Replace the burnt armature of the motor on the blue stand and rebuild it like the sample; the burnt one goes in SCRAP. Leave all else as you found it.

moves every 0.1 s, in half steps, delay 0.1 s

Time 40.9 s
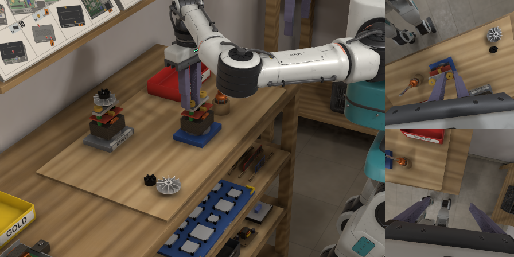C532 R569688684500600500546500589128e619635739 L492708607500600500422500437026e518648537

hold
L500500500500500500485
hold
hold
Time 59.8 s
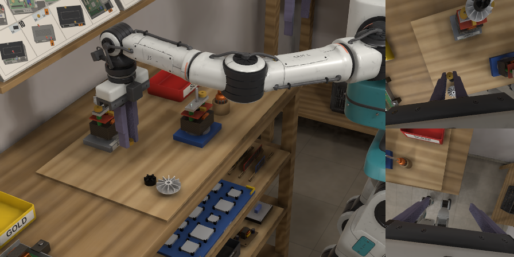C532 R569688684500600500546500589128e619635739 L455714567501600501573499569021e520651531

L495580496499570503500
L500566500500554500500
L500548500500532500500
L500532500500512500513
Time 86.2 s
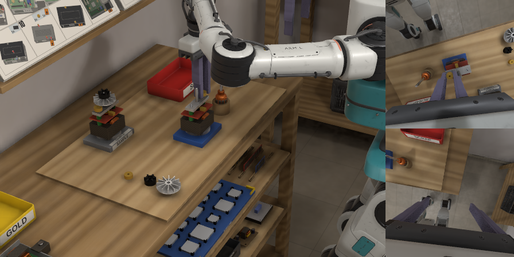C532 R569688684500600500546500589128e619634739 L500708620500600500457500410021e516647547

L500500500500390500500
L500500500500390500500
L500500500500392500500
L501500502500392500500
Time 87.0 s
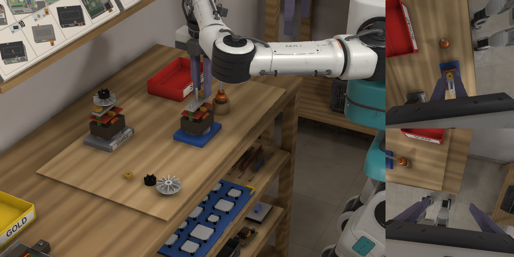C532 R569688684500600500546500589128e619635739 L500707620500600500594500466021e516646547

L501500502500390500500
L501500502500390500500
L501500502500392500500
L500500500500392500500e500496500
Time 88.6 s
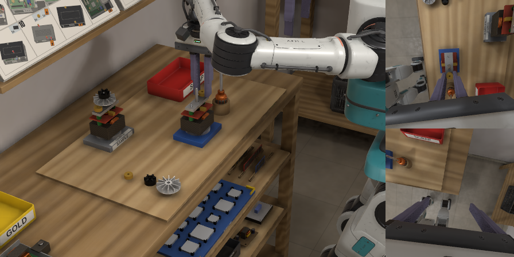C532 R570688684500600500546500589128e619635739 L500707620500600500407500538022e516641547

L500500500500508500500
L500498500500548500500
L500498500500588500500e500500500
L500500500500604500500
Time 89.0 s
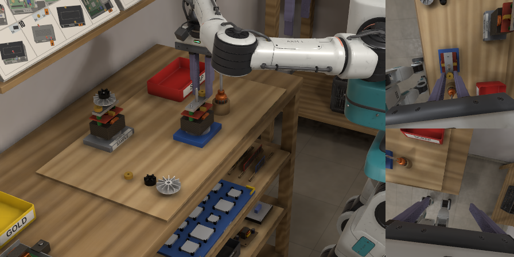C532 R570688684500600500546500589128e619635739 L500708620500600500419500559026e516642547

L500498500500608500500
L500500500500610500500
L498500501500610500500e500500500
L500500500500608500500
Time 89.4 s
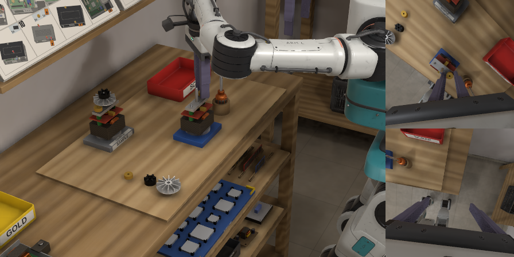C532 R569688684500600500546500589128e619635739 L500707620500600500489500599026e516643547

L500500500500608500500
L500502500500610500500
L500500500500610500500e499500503
L499500498498608501500
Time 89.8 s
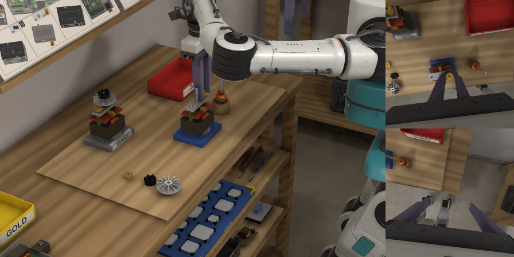C532 R569688684500600500546500589128e619635739 L500707620500600500567500575026e516644547

L500498500500608500500
L500500500500610500500
L500502500500610500500e500500500
L500500500500608500500
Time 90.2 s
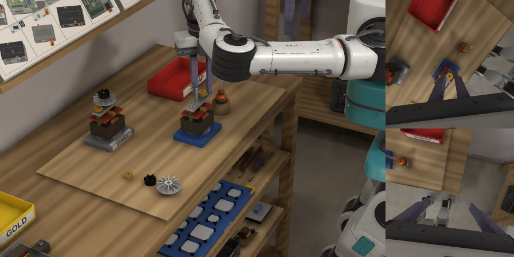C532 R569688684500600500546500589128e619635739 L500708620500600500600500501026e516645547

L500498500500608500500
L500500500500610500500
L500500500500610500500e500500500
L500500500500608500500
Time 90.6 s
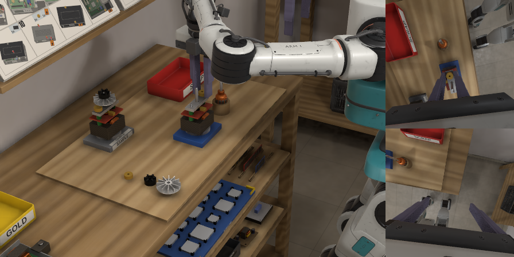C532 R569688684500600500546500589128e619635739 L500707620500600500567500426026e516646547

L500500500501608502500
L500500500500608500500
L500500500500610500500e500500500
L498500501500610500500
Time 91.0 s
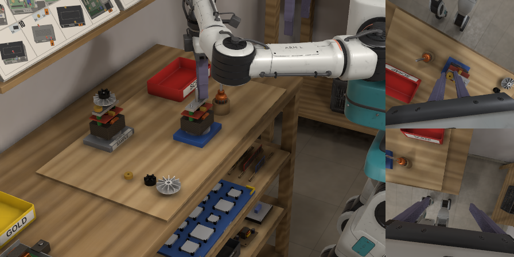C532 R569688684500600500546500589128e619635739 L500707620500600500491500400026e516647547

L500500500500600500500
L500502500500562500500
L500500500500522500500
hold
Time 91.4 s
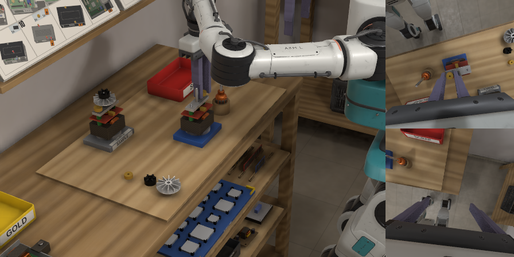C532 R569688684500600500546500589128e619635739 L500707620500600500437500423026e516647547

L501500502502500499484
hold
hold
hold
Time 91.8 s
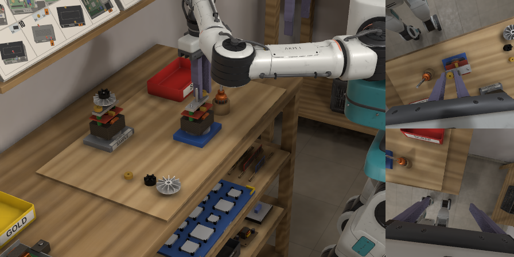C532 R569688684500600500546500589128e619635739 L500707620500600500436500423021e516648547

L500500500
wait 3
L500500500500454500500e502490499
L500500500500406500500
L500500500500392500500
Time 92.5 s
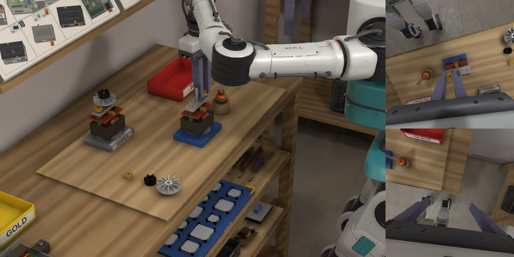C532 R570688684500600500546500589128e619635739 L500707620500600500457500410020e516646547

L500500500500392500500
L500500500500390500500
L501500502500390500500e500492500
L501500502500392500500
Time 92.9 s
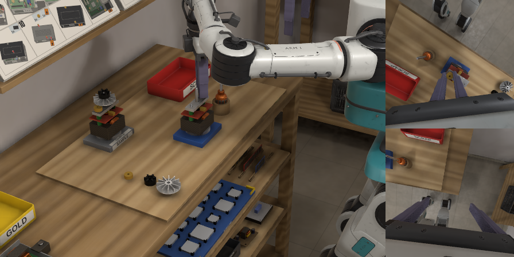C532 R569688684500600500546500589128e619635739 L500707620500600500539500408020e516646547

L501500502500392500500
L501500502500390500500e499498503
L501500502500390500500
L501500502500392500500e502490499
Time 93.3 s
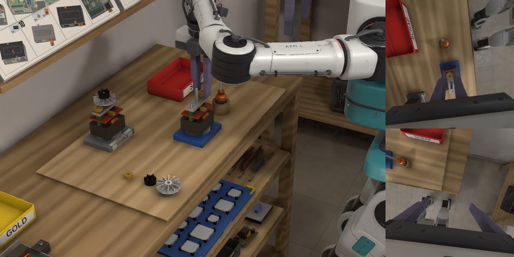C532 R569688684500600500546500589128e619634739 L500707620500600500594500467020e516645547

L501500502500392500500
L501500502500390500500
L501500502500390500500
L500500500500392500500e500496500
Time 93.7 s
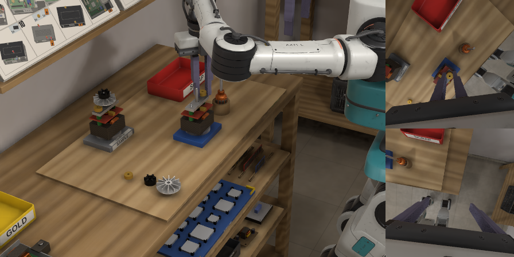C532 R569688684500600500546500589128e619635739 L500707620500600500588500548020e516644547

L500500500500392500500
L500500500500392500500e502490499
L500500500500390500500
L500500500500390500500
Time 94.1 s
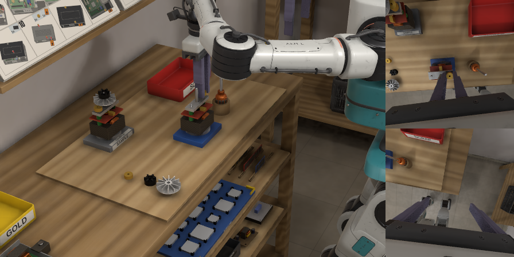C532 R570688684500600500546500589128e619635739 L500707620500600500524500597020e516643547

L500500500500392500500
L500500500500392500500e502490499
L500500500500390500500
L498500501500390500500
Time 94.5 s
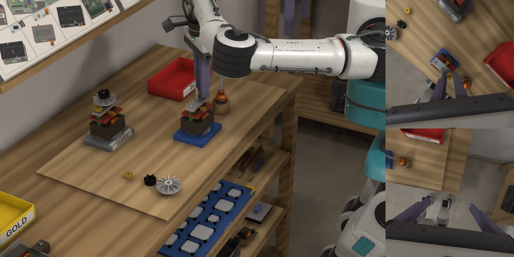C532 R570688684500600500546500589128e619635739 L500707620500600500444500583020e516642547

L498502501500398500500
L500500500500438500500
L500500500500480500500
hold
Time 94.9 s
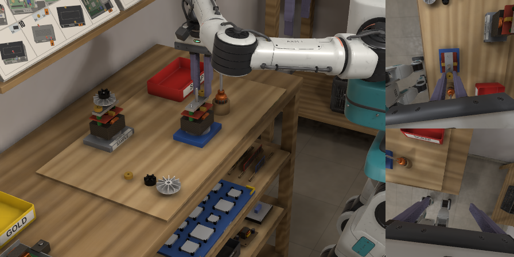C532 R570688684500600500546500589128e619635739 L500707620500600500407500538020e516642547

hold
L500496500
L500492500
hold
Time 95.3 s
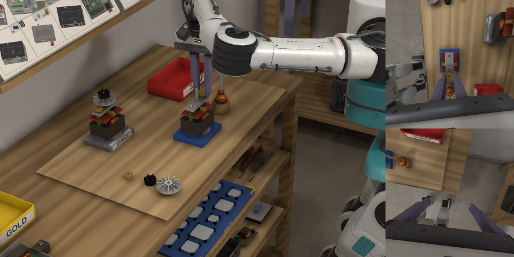C532 R569688684500600500546500589128e619635739 L500706620500600500407500538020e516641547

hold
hold
L500486500
L500470500
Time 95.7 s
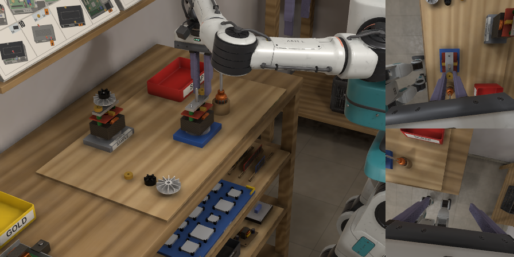C532 R569688684500600500546500589128e619635739 L500705620500600500407500538020e516641547

L500454500e504474502
L499444498
L493448493500506500500
L483460482500512500500
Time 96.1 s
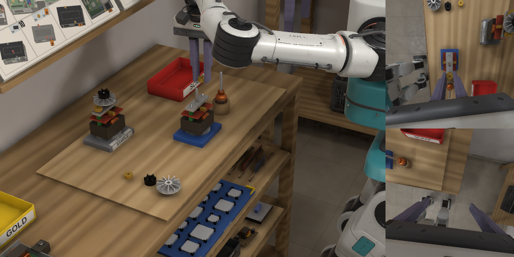C532 R570688684500600500546500589128e619635739 L499694620500600500408500540020e517636547

L465478461500516500500
L446494440500522500500
L433502427500524500500
L427504421498526501500
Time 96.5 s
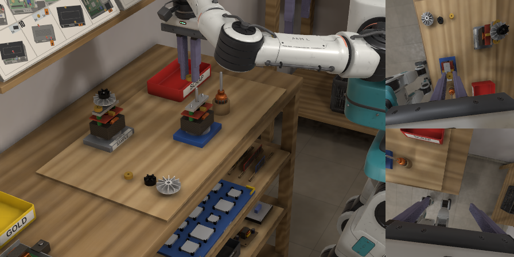C532 R569688684500600500546500589128e619635739 L488692608501600501415500553020e519637540

L427508421498528501500e510508467
L428516423498530501500e508506473
L430530426499534503500e506512477
L435548430499536503500
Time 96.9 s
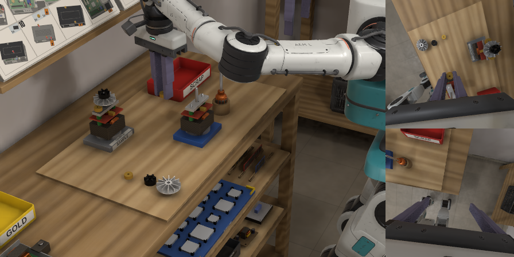C532 R570688684500600500546500589128e619635739 L472695590500600500430500571020e520640534

L444568441500536500500
L455582453500536500500
L466594467498536501500
L478600478499534503500
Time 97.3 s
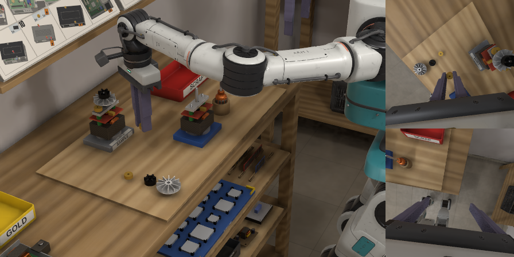C532 R569688684500600500546500589128e619635739 L462713580501600500452501588020e520647532

L488596489501528502500
L496584493501520502500e497524499
L499560498500512500500
L501536502500504500514
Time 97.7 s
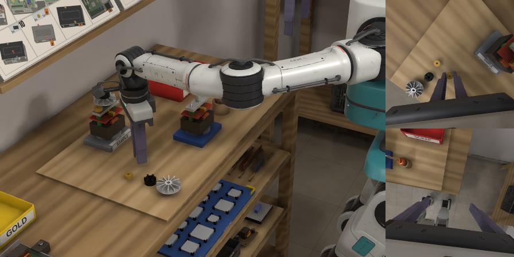C532 R569688684500600500546500589128e619635739 L460731578500600500467500594020e520654533

L501516502
hold
L500500500
hold
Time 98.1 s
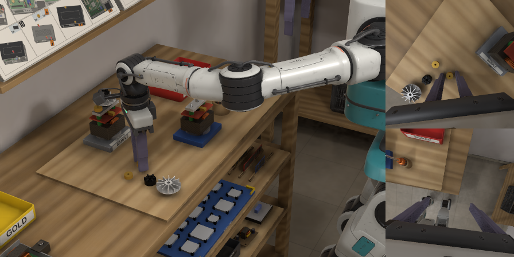C532 R570688684500600500546500589128e619635739 L460734578500600500467500594034e520654533

hold
L500500500
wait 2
L500488500
L500472500500502500500
L500446500500506500500
L501426502500512500540
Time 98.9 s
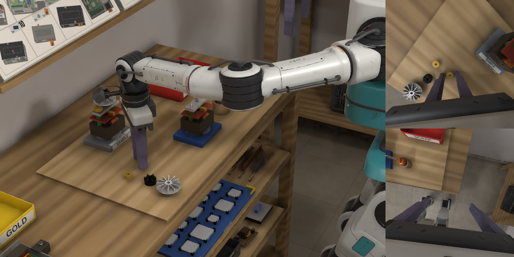C532 R569688684500600500546500589128e619635739 L461729578500600500468500595034e520652532

L506412506500520500540
L511406509500528500540
L519408518500532500540e503462501
L530414531499534498536e503464505
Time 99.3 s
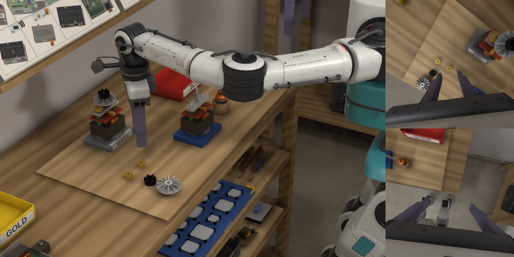C532 R569688684500600500546500589128e619635739 L462709579500600500485499599070e521645532

L542424542499536498500e501470509
L551438552500538500500e501474509
L558454560500536500500
L565470565499534498500
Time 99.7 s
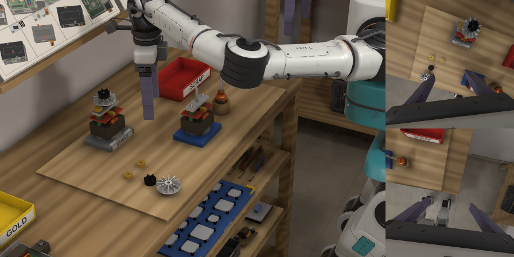C532 R570688684500600500546500589128e619635739 L472694589499600500513500599095e521639534

L568484567499530498500
L570492569500528500500
L567498566502526499500
L560502561501524497500e493492529
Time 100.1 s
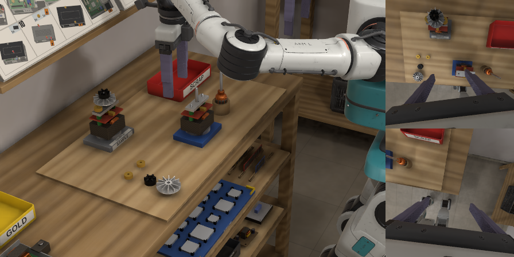C532 R570688684500600500546500589128e619635739 L487690605499600500536501593095e519638539

L544512545501520497500e494496523
L529520529502516499500e496504512
L514526515502510499500
L505526504
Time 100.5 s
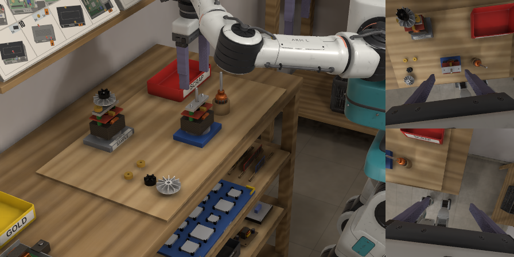C532 R570688684500600500546500589128e619635739 L496693613500600500549500587095e518638542

L500516500500502500500
hold
hold
hold
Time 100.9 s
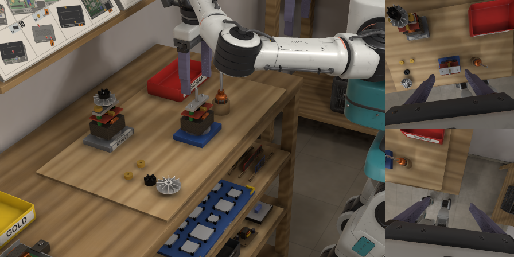C532 R570688684500600500546500589128e619635739 L496696614500600500550500587095e518639542

hold
L500510500
L500522500500498500500
L499538498
L499548498
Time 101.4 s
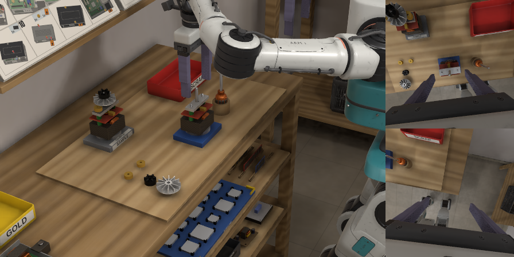C532 R570688684500600500546500589128e619635739 L496701613500600500549500587095e518641542

L500544500
L500534500
L500526500
L500518500
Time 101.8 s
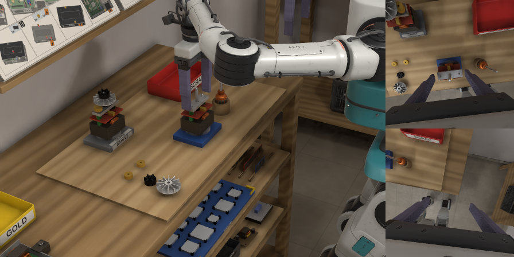C532 R570688684500600500546500589128e619635739 L496709613500600500549500587095e517645541

L500510500
hold
hold
L500500500500500500476
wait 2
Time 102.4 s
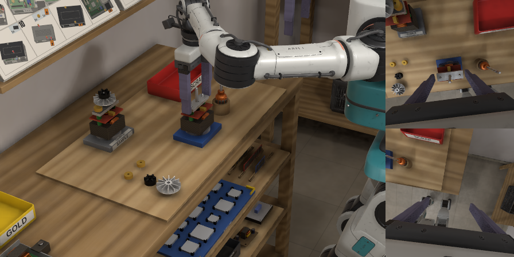C532 R570688684500600500546500589128e619635739 L496711613500600500549500587095e517646541

hold
hold
hold
L500496500
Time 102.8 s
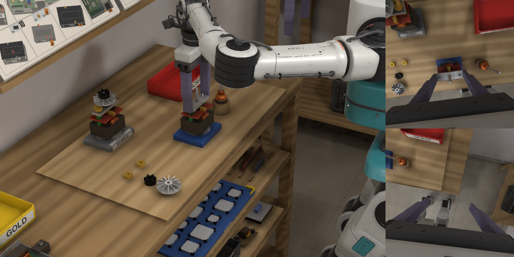C532 R569688684500600500546500589128e619635739 L496711613500600500549500587081e517646541

L500484500
L500470500
L501458502e502476503
L500450500
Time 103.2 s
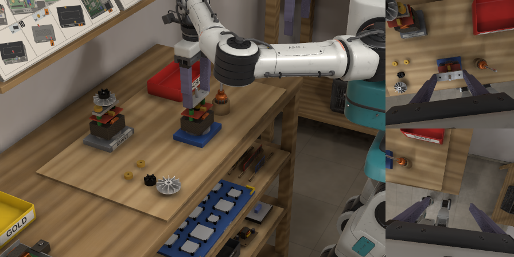C532 R569688684500600500546500589128e619635739 L496705614500600500549500587081e517643542

L500454500
L500466500
L500482500
L500494500
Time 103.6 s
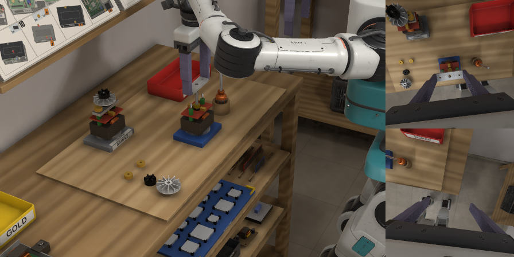C532 R570688684500600500546500589128e619635739 L496697613500600500549500587081e518640542

hold
hold
L499486498
L497474492
L487476473
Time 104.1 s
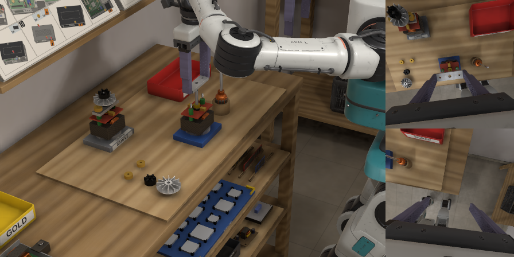C532 R569688684500600500546500589128e619635739 L496695613500600500549500587081e518639542

L473486448
L462504427
L456524414e519514442
L457546416e520522444
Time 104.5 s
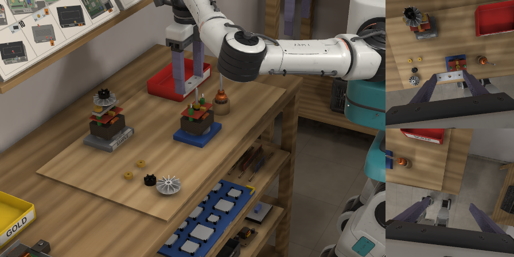C532 R569688684500600500546500589128e619635739 L489694601500600500549500587081e521641532

L463564429e516530456
L474584445e512530468
L481596464e509532477
L491602482e504534488
